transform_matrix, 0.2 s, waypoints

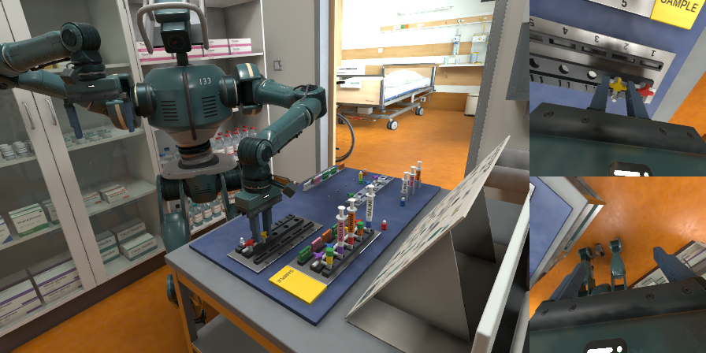R 358 -208 313, 0 0 -100, 0 -100 0, 110. L 543 128 55, 0 0 -100, 54 -84 0, 27. Base. Camera 1189 11 465, -91 19 -37, 23 97 -7
right matrix: 1.000 0.000 0.004 0.358 0.000 -1.000 0.001 -0.208 0.004 -0.001 -1.000 0.313; gripper: 0.110
left matrix: 0.842 0.540 0.003 0.543 0.540 -0.842 0.003 0.128 0.005 -0.001 -1.000 0.055; gripper: 0.027
base: 0.000 0.000 0.000

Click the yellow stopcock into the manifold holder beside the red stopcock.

right matrix: 1.000 0.000 0.000 0.361 0.000 -1.000 0.000 -0.208 0.000 0.000 -1.000 0.312
left matrix: 0.842 0.539 -0.001 0.544 0.539 -0.842 0.000 0.128 -0.001 -0.001 -1.000 0.036; gripper: 0.000
